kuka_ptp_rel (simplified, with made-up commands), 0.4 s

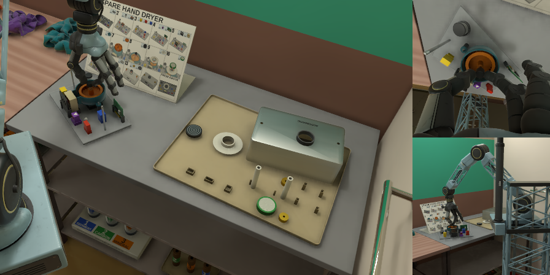R joints -67 38 -13 103 12 49 88, 391 531 964, -10 -11 -99, 76 -65 0, 16, tips 0 -24 176, 30 95 176, 0 16 177, -30 100 175. Torso joints 552. Base. Camera 196 -561 1823, 37 59 -72, 89 -44 9

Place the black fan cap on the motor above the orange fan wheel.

PTP_REL {A1 1.36, A2 0.52, A3 1.04, A4 -0.22, A5 1.20, A6 0.07, A7 -1.48}
GRIP(1.4)
